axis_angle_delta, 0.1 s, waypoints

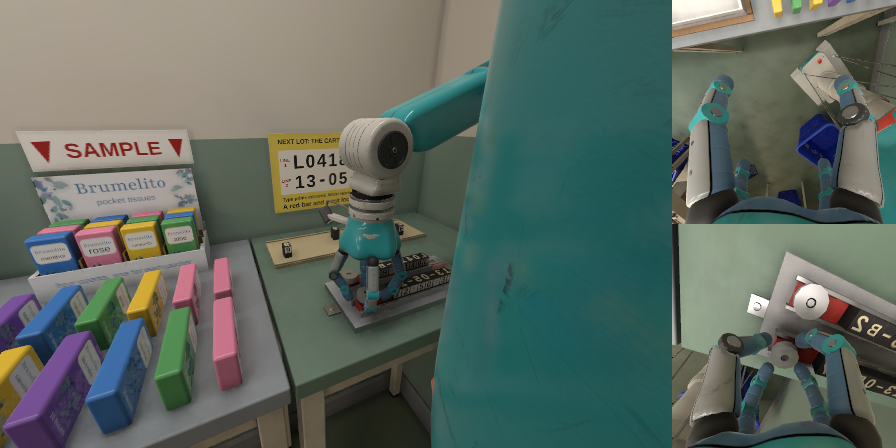R 244 -380 42, 0 0 -100, -86 -51 0, 39, tips 0 -27 123, 26 0 123, 0 26 123, -26 0 123. L 378 179 345, 0 0 -100, 0 -100 0, 126, tips 0 73 123, 73 0 123, 0 -73 123, -73 0 123. Base. Head -60 22. Camera 123 -80 284, 47 -80 -37, -86 -51 0

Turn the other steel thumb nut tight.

right position: 0.0 -0.1 -0.1; rotation: 0.05 0.08 1.00 0.3; gripper: 3.9; index: 0.0 0.0 0.0; middle: 0.0 0.0 0.0; ring: 0.0 0.0 -0.1
left position: 0.0 0.0 0.0
base: 0.0 0.0 0.0
head: 0.7 0.4
